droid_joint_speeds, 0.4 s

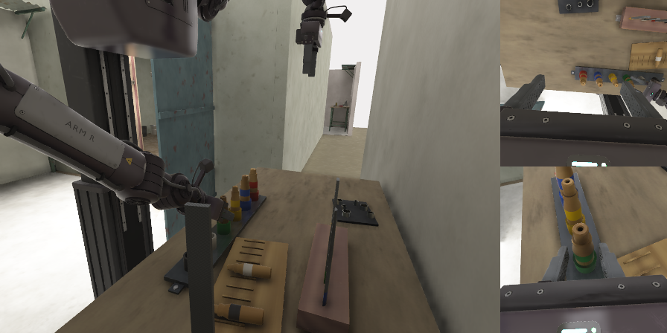R joints 19 41 -95 93 2 1 21, 230 32 68, 14 80 -59, 99 -17 0, 44. L joints -27 126 31 124 -70 25 146, 398 292 449, 0 0 -100, 0 -100 0, 110. Torso joints 930. Base. Camera 505 -512 379, -33 90 -28, 94 34 2

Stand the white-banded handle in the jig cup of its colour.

[0.09, 0.23, -0.07, 0.30, 0.00, -0.08, 0.01, 0.60, 0.00, 0.00, 0.00, 0.00, 0.00, -0.01, 0.00, 0.00, 0.002, 0.000, 0.000, 0.000]
